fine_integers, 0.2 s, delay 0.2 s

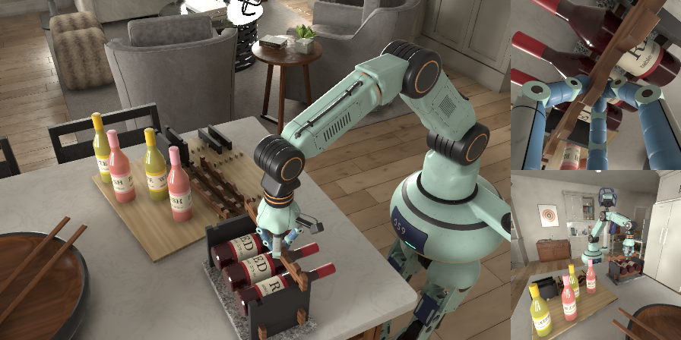R 578 86 184, -2 -3 -100, 100 -1 -2, 5, tips 0 -15 145, 5 7 142, -5 7 143. Base. Camera 929 731 954, -34 -73 -60, -90 43 -2
57808,8569,18368,22210,22107,-659,518,0,-1520,14528,529,664,14197,-469,657,14277,0,0,0

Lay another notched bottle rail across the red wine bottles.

57791,8573,17587,22204,22097,-659,2320,0,1277,12732,-1971,-1137,11896,2032,-1150,11780,-3,-11,0
